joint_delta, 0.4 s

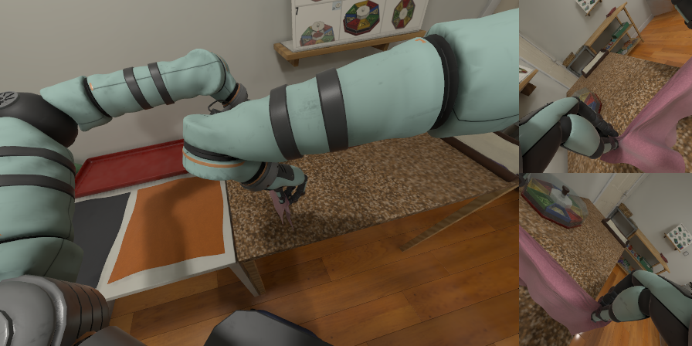R joints 134 15 -89 95 -125 133 -70, 396 70 961, 0 0 -100, 54 -84 0, 0, tips 13 32 106, 18 42 105, 5 43 107. L joints 100 76 -75 102 127 -62 4, 560 176 971, 0 -1 -100, -54 84 -1, 0, tips 11 -32 104, 18 -40 105, 4 -41 106. Torso joints 158. Base. Head 20 36. Camera 201 32 1267, 60 28 -75, 33 -94 -8

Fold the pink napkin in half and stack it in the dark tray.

R513505501495508504487500t503528489i498483492m499488494 L509501504496511486504500t503479492i498514493m500509495
